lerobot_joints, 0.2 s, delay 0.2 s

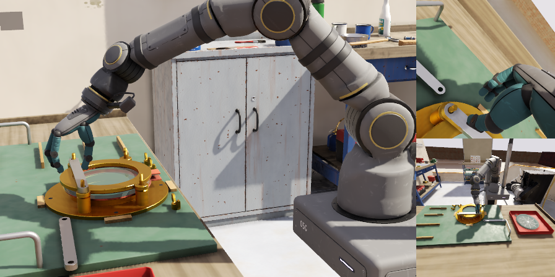R joints 16 34 -19 83 50 40 -63, 577 -218 111, 3 1 -100, 100 2 3, 32, tips 12 17 104, 17 62 106, 4 62 106. Torso joints 530. Base. Camera 645 873 476, -28 -92 -29, -95 30 -1
{"j1.pos": 16.2, "j2.pos": 34.5, "j3.pos": -19.2, "j4.pos": 82.7, "j5.pos": 50.3, "j6.pos": 39.5, "j7.pos": -62.7, "grip.pos": 40, "thumb_x.pos": 12.3, "thumb_y.pos": 17.0, "thumb_z.pos": 104.4, "index_x.pos": 17.4, "index_y.pos": 61.6, "index_z.pos": 105.8, "middle_x.pos": 3.6, "middle_y.pos": 61.6, "middle_z.pos": 105.6, "t1.pos": 529.6, "forward.pos": 0.0, "left.pos": 0.0, "turn_left.pos": 0.0}

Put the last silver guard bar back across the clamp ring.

{"j1.pos": -1.8, "j2.pos": 30.5, "j3.pos": -24.0, "j4.pos": 89.6, "j5.pos": 44.9, "j6.pos": 31.5, "j7.pos": -48.1, "grip.pos": 40, "thumb_x.pos": 12.1, "thumb_y.pos": 16.5, "thumb_z.pos": 104.4, "index_x.pos": 16.9, "index_y.pos": 61.8, "index_z.pos": 105.7, "middle_x.pos": 3.7, "middle_y.pos": 60.9, "middle_z.pos": 105.5, "t1.pos": 529.6, "forward.pos": 0.1, "left.pos": -0.1, "turn_left.pos": 0.0}
